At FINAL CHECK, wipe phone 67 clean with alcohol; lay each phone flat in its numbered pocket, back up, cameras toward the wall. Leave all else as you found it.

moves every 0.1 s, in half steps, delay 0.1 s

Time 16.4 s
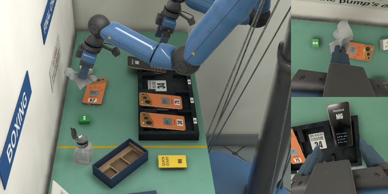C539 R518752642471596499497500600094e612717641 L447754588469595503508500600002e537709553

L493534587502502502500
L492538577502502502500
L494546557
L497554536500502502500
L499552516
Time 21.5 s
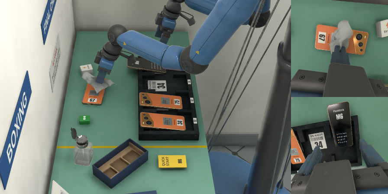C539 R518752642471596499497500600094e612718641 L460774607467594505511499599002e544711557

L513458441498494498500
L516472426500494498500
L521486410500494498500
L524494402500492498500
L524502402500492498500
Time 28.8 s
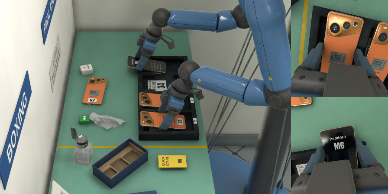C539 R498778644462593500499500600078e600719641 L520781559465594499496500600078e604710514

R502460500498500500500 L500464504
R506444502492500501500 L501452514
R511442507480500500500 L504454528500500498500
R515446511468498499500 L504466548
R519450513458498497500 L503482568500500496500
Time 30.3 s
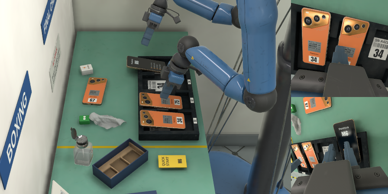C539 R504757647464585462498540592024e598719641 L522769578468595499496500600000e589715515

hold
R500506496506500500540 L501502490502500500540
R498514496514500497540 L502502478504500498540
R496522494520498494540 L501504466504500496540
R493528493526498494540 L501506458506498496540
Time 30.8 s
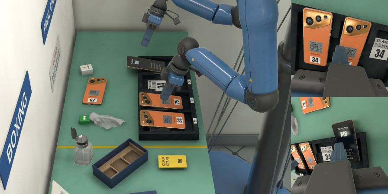C539 R503758647465587467499535594000e599719641 L522769576469595500496498600004e592714514

R491532491528498494540 L502508454506498496540
R493532491528498494540 L502508454506500498540
R493528493528500494540 L502508456506500498539
R493526493526500494540 L503506460506498496500
R496520494520498496534 L502504470
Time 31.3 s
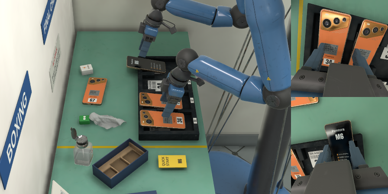C539 R501767645471595490499510599053e597719641 L522771563473596506495493600076e604710515

R498512496512498497500 L500502480502500498500
hold
R500502500502500500500 L500500498
hold
hold
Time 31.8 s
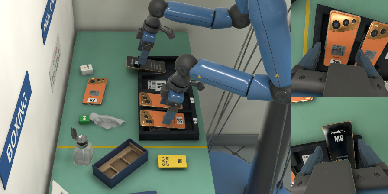C539 R500770644473596499498500600087e596719641 L522772559475596508495491599086e609709519

R498508500 L498510500
R494520500 L494520500
R490530501 L490530503
R490536499 L488536503
R492528499 L492530503
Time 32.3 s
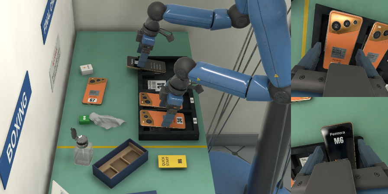C539 R499774644473596500498500600087e595719642 L521776559474596507495491599086e607710520

R494518500 L496518502
hold
L500500500
hold
hold
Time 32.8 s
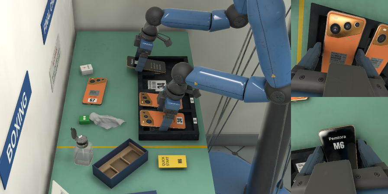C539 R498778644473596500498500600087e593719642 L520781559475596507495491599086e606711520

R500500500498502500460 L500500500500500500460
R500500500498502500460 L500500500500500500460
R500500500500500500460 L500500500500500500460
L500500500500500500460
R500500500500500500460 L500498500500500500490
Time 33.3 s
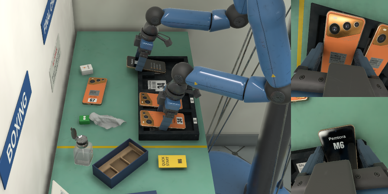C539 R498779644473596499499501600078e594719642 L520781559475596507495491599078e606711521

R500500500500500500490 L500498500500500500490
R500500500500500500490 L500498500500500500490
R500498500500500500490
hold
R500494500 L500494500
R500490500 L500490500
R502486500 L500486500
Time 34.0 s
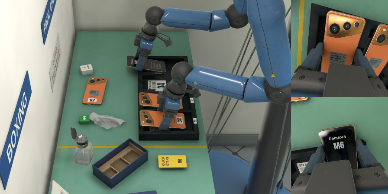C539 R498778644473596499499501600078e593719642 L520780559475596507495491599078e606711521

R502482500 L500482500
R500484500 L502484500
R500488500 L502488500
hold
hold
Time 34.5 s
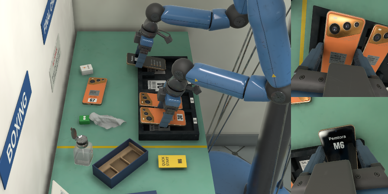C539 R498775644473596499499501600078e594719642 L520777559475596507495491599078e606711520

hold
R502476500498500500500 L500478502
R506452504490500499500 L501458508
R515446509474500498500 L503460532498500498500
R523448512458500497500 L505472558498502496500
R527448516450498496500 L506486580498502494500
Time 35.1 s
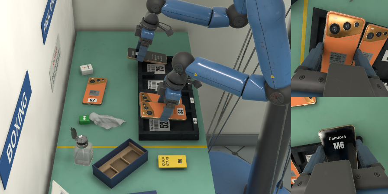C539 R499768644474596493499507600078e594719642 L520771561475597507494491599078e604711519

R526448518446498496500 L505496594498502494500
R525450516448500496500 L506500598495502492500
R523454514452500498500 L508500598495502492500
R519466511464498499500 L508500598497502492500
R513478507478498498500 L508500596497502492500
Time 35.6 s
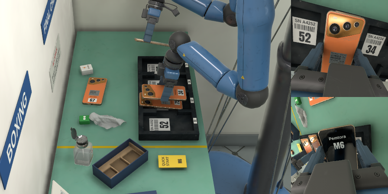C539 R506753649476580445499556583078e591718645 L522769587481598503496496600078e583717524

R506488504 L508498596498502494500
R502496502498500500500 L507502592498504494500
R500498500 L506512572498502494500
L504524550500502496500
L502530526
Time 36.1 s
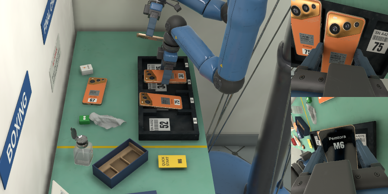C539 R508750650477574437498564577078e590718646 L524770610486599500498500600078e570718542

L502528506
L502516498
hold
hold
hold
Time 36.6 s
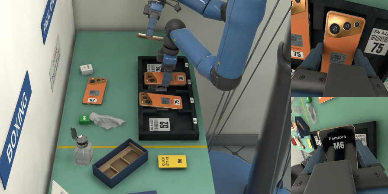C539 R508750650477575438498564577078e590718646 L524776615487599500499500600078e569718545

L500506500
L500516500
L500526498
L500530500
L500524500
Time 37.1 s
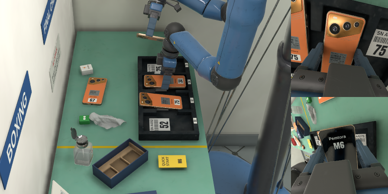C539 R508750650477575438499564577078e590718646 L524781615488599500498500600078e569718545

L500514500
L500506500
hold
hold
L500500500500498500510
L500500498500498500508
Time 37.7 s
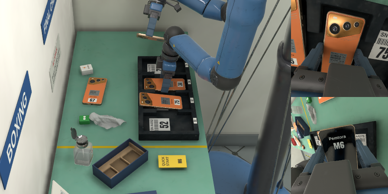C539 R508750650477575438498564577078e590718646 L524784615488599500498500600078e568718545

L500500498500500500500
hold
hold
hold
L502496500
R500498498498500498500 L502484500
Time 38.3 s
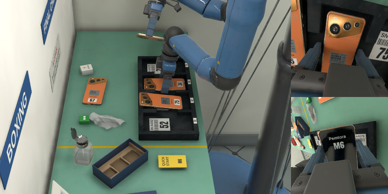C539 R508750650477575438498564577078e590718646 L524784615488599500498500600086e568718545

R502498494496500498500 L500470500
R501498490494500500500 L500454498504500500500
R501496486490498499500 L500442496508500499500
R500496480488498499500 L498442494518500501500
R502496474484498499500 L495448490532500501500
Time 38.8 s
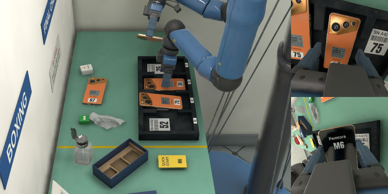C539 R508750648478571434499568573078e589718646 L524774615488599503498497600086e569718543

R501496468480496498500 L495458484546500502500
R501494464478494498500 L494464480558498501500
R501492458476494498500 L492466477566498503500
R502492456472496496500 L492464477568500503500
R502492454470496496500 L494464474568500503500
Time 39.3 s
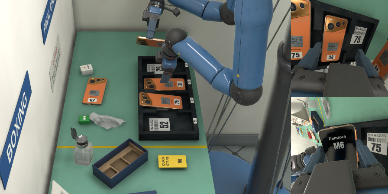C539 R508749639482558420497581559078e589718646 L522763610486587547498452588086e584717524

R500492454468494497500 L492464475566498503500
R500492454468494497500 L490464475566496503500
R500492454468494497500 L490462473566498503500
R502492452468494497500 L492460471566498503500
R502492450466494497500 L492460471566498503500
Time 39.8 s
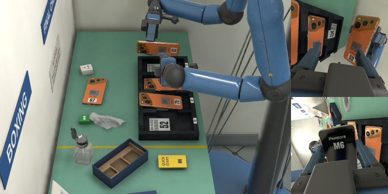C539 R509747625488531406498595532078e587718646 L520752603484541590498409542086e604713527

R502492452468494497500 L493466487554498504500
R500492456470494496500 L495476508536500503500
R501492466476496498500 L498488524518500501500
R500494480484498499500 L500496528506500500500
R501498492492498499500 L502498520
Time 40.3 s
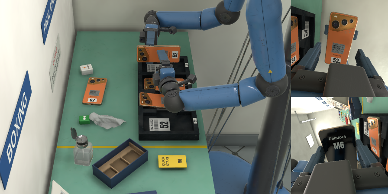C539 R509745613494503400500600503078e584717646 L518745602482501598500400501086e601714532

hold
hold
R500498500
hold
hold
L501500508
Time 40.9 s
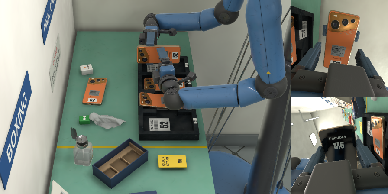C539 R509745612495500400500600500078e583717646 L518745604482500598500400500086e601714530

L501500518500500498500
L500500528
L501500534500502496500
L500500528
L499502516
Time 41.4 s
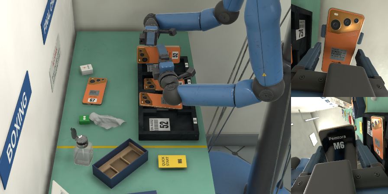C539 R509745612495500400500600500078e583717646 L518745610483501599498400500086e598715528

L500500506
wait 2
L500500500
L500500500500500500460
L500500500500500500460
L500500500500500500460
hold
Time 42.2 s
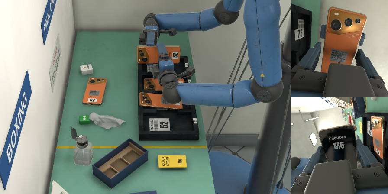C539 R509745612495500400500600500078e583717646 L518745612483501599498400500086e597715527

hold
L500500500500500500460
L500500500500500500490
L500500500500500500490
L500500500500500498490
hold
hold
L502500500500500500500
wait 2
R500498500500500500510 L500500500
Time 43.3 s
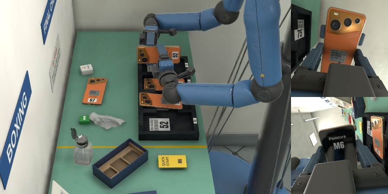C539 R509745612495500400500600500078e583717646 L518745612483500599498400500078e597715527

hold
hold
hold
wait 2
R500500502 L500498498
R501502516502500500500 L500502480496500500500
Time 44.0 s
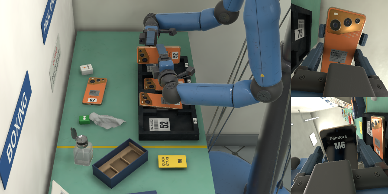C539 R509745612495500400500600500088e583717646 L518745612483501599497400500078e597715527

R504504530508502501500 L503506460490500501500
R510512523524504504500 L506516449472500500500
R517522509543506507500 L512528445454500500500
R522528496557508510500 L513532441444500500500
R525532490565508511500 L513534437440500501500
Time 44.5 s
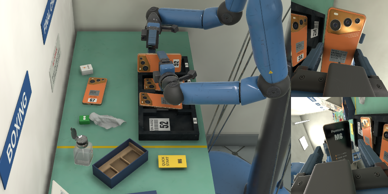C539 R510747616493514401498599514088e588718645 L519748603483516597497401516078e604713530

R525532488567508511500 L511536435438500499500
R523530492567510511500 L511536435438500499500
R522530496567510511500 L511534433438502501500
R522528498567510509500 L511532433438502501500
R524526498567508509500 L513530431438500499500
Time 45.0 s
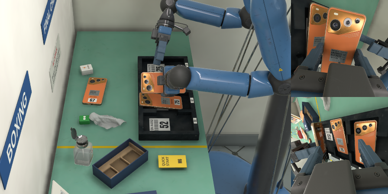C539 R517757614480572433493567574088e608718640 L523759584484571569498430572078e610710530

R524524500565508511500 L512530429436500499500
R522522502563508511500 L510528429436500501500
R520518502557508510500 L509526431440502501500
R512510501543506509500 L508530443450502500500
R506506502527504506500 L507536457462500501500
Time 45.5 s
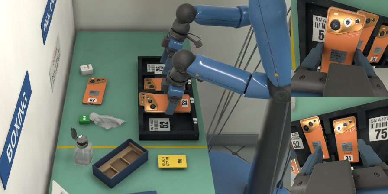C539 R524763614468594487497512599088e617716648 L526767565485597517498482598078e607711521

R504502502 L504538478480500502500
R502500500502500500500 L502534494
R502500500 L500518500498500500500
hold
hold
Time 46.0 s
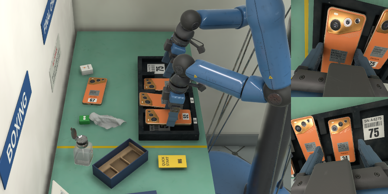C539 R525763614466594499498500600088e616716651 L526776559484599500498500600078e604711518

hold
hold
hold
L502498500
hold
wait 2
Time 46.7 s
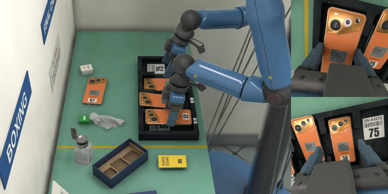C539 R525764614466594499498500600088e616716651 L527776559484599500498500600078e604711518

L500506500
L500514500
L500524500
L500530500
L500526500
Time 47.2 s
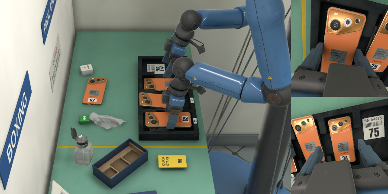C539 R525764614466594499498500600088e616716651 L527781559484599500498500600078e604711518

L500516500
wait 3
L500498500500500500510
L500498500500500500505
hold
hold
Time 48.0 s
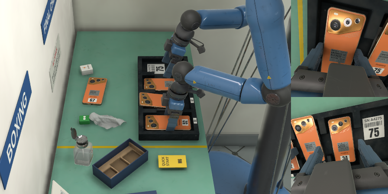C539 R525764614466594499498500600088e616716651 L527784559484599500498500600078e603712518

hold
hold
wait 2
L500492500
L500478500
L498460502500502500500
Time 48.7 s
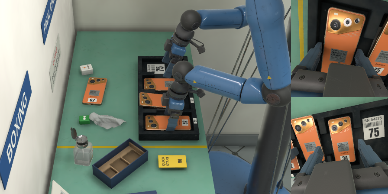C539 R525764614466594499498500600088e616716651 L527783559484599500498500600083e603712518

L494444504500506500500
R500498500 L481444514500514498500
L464456525500524498500
R499502490 L445472536500534498500
R498510474 L431486546500544498500
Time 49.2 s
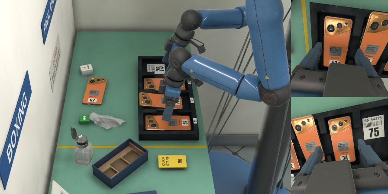C539 R525763614466594499498500600088e616716651 L524771561485599501506500600083e600713521

R496520450 L422494552502552498500
R494526426 L418498555502554498500
R493528414 L418500555502554498500
R495528414500500500500 L418500555502556500500
R496522430 L418498555502556502500
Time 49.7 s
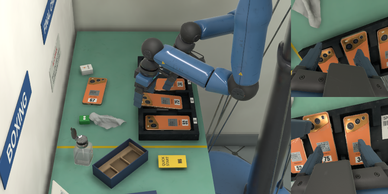C539 R524769598466594500498500600088e606718648 L501768576490599509554498584083e577719534

R498514452 L418498557502554502500
R498508476 L418498559504554502500
R499502492 L418498557504556504500
R500500498500500502500 L418498557504556504500
L418498557506554506500
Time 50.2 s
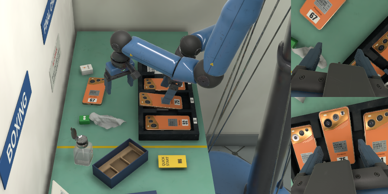C539 R523773587465594500498500600088e600719644 L480768590495599515587497549083e552716547

L422500552506552506500
L426504548506550506500
L439516539504540504500
L462534527502526502500
L481542514502514502500
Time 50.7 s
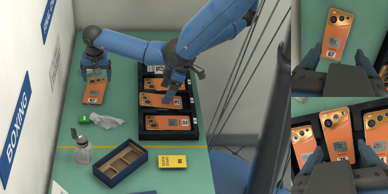C539 R523773587465594500498499600088e600719644 L457770606501598522600499498083e528704558

L494538504
L500526500
L502512500
hold
hold
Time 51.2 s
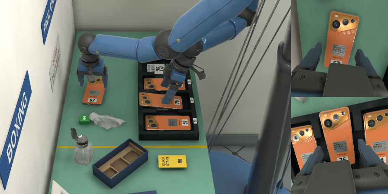C539 R523773587465594500498499600088e600719644 L455778608502597523600500492083e523699561

hold
R498508500 L500508502500500500504
R494518500 L500520504
R488528501 L501530508
R486534501 L503536510
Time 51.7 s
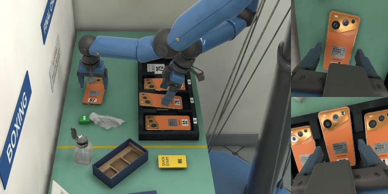C539 R522776587465594500498499600088e600719643 L455782608502597523600500492087e522699562

R490528501 L501530508
R494516500 L500518504
R498506498 L500506502
R500502498
hold
